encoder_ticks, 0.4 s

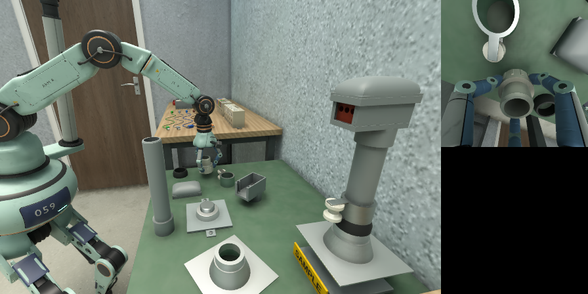R joints -38 45 75 -9 51 -168, 452 377 48, 0 0 -100, -85 -53 0, 50, tips 0 -30 146, 30 18 146, -29 18 146. Torso joints 150. Base. Camera 821 -310 418, -38 86 -35, 92 40 -2
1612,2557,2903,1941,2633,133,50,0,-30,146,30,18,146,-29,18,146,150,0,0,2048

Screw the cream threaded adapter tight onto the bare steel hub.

1683,2489,2924,1944,2677,145,35,0,2,129,-11,-6,120,10,-6,119,150,0,0,2048
